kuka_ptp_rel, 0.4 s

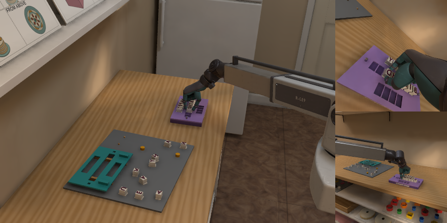R joints 43 79 297 34 -60 -64, 714 -477 845, -1 3 -100, 99 16 -1, 3, tips 16 32 122, 16 68 123, 7 32 70, -8 29 65, -17 31 56. Torso joints 699. Base. Camera 182 1266 1753, 31 -83 -46, -93 -37 5

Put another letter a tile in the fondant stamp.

GRIP(16.2)
SET_thumb({thumb_x -0.1, thumb_y -8.7, thumb_z 0.0})
SET_index({index_x 0.0, index_y 6.8, index_z 0.1})
SET_middle({middle_x 0.1, middle_y 2.5, middle_z 7.0})
SET_ring({ring_x -0.8, ring_y 0.9, ring_z 10.5})
SET_little({little_x -1.7, little_y 0.8, little_z 6.3})
